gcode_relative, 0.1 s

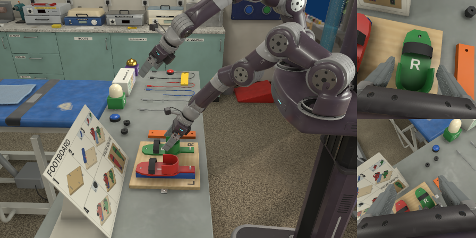R 625 -61 1193, 59 -22 -78, -35 -94 0, 91. L 561 -57 868, 57 4 -82, 7 -100 0, 90. Base. Camera 405 993 1571, 9 -87 -49, -99 -10 0

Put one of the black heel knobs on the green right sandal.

T2 G91 G1 X-4.0 Y0.1 Z9.4 A0.0 B0.0 C-0.3 S90.3
